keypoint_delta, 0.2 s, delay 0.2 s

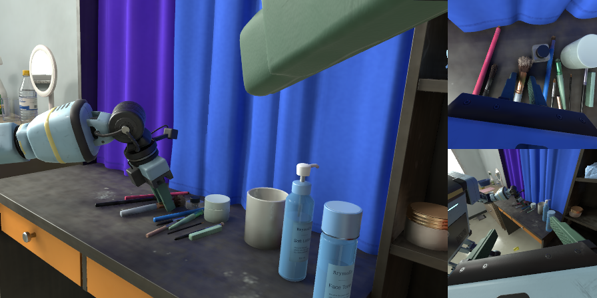R 71 -9 128, -25 27 93, 96 -8 28, 110. L -111 313 813, 36 90 24, 56 0 -83, 25. Camera 328, 1 22 98, 100 -6 0

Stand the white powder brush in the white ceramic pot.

L500499500494499508505499492
